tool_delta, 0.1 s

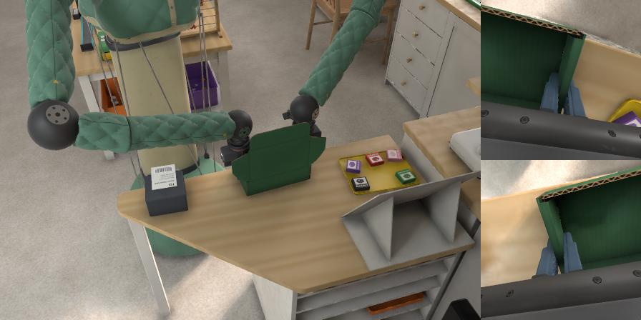R -47 1035 1020, 0 100 0, 95 0 30, 9. L 154 1035 1083, 0 100 0, 95 0 31, 9. Camera 1068, -3 69 72, 100 5 0

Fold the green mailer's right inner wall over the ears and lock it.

R500500500500500500519 L500500500500500500515
